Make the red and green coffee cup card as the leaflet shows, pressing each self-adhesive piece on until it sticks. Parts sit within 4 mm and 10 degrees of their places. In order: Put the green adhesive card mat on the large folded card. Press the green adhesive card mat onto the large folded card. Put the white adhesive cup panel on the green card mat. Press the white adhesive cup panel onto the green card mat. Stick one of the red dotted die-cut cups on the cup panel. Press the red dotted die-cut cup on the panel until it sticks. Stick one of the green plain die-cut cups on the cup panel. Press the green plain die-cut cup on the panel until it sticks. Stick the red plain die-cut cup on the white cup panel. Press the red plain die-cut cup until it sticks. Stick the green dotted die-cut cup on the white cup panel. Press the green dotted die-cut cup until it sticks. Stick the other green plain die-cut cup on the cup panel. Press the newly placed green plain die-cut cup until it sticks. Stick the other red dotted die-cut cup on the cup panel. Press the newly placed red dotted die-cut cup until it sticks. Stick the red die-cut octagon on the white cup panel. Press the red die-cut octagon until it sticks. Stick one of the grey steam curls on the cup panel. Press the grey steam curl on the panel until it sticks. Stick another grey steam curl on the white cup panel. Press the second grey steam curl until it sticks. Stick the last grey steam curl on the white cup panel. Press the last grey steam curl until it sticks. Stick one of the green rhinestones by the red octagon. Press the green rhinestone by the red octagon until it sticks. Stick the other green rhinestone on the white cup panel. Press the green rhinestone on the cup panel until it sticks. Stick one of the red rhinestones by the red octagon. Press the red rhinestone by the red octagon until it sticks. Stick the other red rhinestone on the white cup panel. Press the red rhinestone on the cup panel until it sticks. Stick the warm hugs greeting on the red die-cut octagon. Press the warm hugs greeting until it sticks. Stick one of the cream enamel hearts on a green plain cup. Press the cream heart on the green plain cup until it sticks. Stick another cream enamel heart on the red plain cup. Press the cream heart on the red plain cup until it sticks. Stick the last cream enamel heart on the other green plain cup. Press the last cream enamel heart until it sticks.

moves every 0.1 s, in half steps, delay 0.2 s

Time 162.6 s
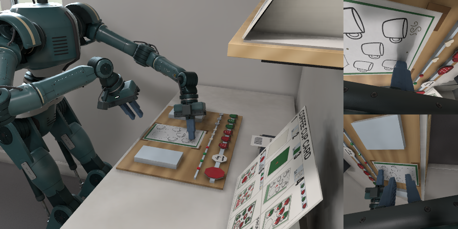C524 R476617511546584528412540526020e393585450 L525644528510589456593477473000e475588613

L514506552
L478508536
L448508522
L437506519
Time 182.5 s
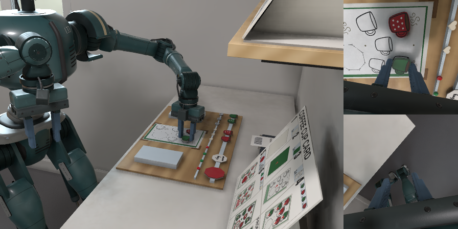C524 R432597423498600500422498437045e371565387 L519643527499600499586500450034e495579597

L500504500500500500515
L500500500500500500505
hold
hold
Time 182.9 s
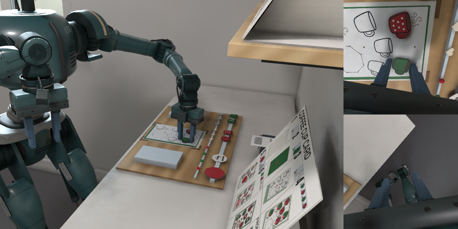C524 R432597423498600500422498437045e371565387 L519645527499600499586501450040e495580597

hold
L500492500
L500486500
hold
L501498502
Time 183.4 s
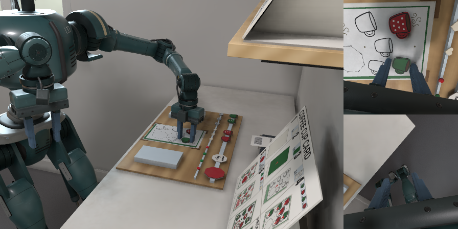C524 R432597423498600500422498437045e371565387 L519644527499600500586501450039e495579598

L502502501500500500471
hold
hold
hold
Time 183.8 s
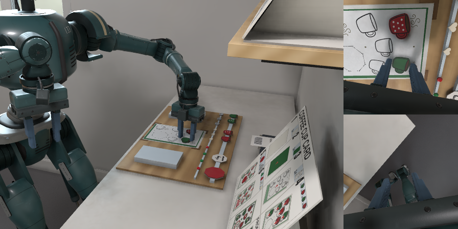C524 R432597423498600500422498437045e371565387 L519643528499600499586500450032e495579598

hold
hold
hold
L498504501
L498508501
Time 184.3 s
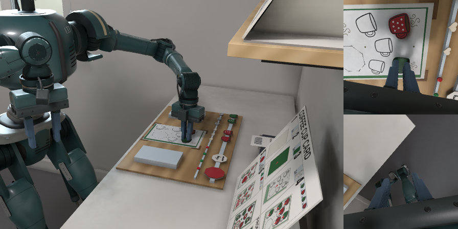C524 R432597423498600500422498437045e371565387 L519643528499600499586500450010e495579598

L500508500
hold
hold
L500492500
L504480501500500500535
